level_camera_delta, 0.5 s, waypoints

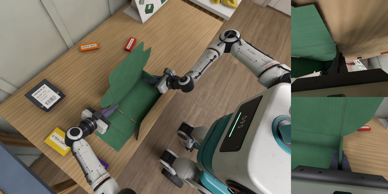R 72 718 421, -63 64 45, 58 0 81, 10. L -99 720 248, 49 53 69, -81 0 58, 2. Base. Camera 743, 8 92 39, 100 -9 0

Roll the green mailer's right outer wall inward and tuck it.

R500517501500500500515 L500501501500500501498
